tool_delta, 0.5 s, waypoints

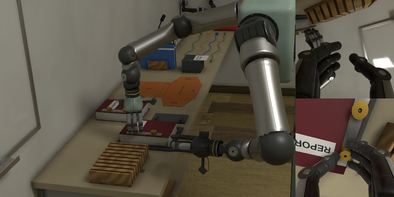R -107 879 1844, 0 100 -1, 6 -1 -100, 19, tips 0 -18 144, 23 13 145, 0 18 147, -23 12 145. L 39 817 1568, -89 7 44, -43 -37 -82, 15, tips 0 18 144, 23 -15 146, 0 -15 146, -23 -15 146. Base. Camera 956, -2 38 93, 100 6 0

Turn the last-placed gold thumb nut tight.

R498500501499500630485t500503499i500501500m500495499r500501500 L500500500500500500499t500500500i500499500m500500500r500500500 B500500500
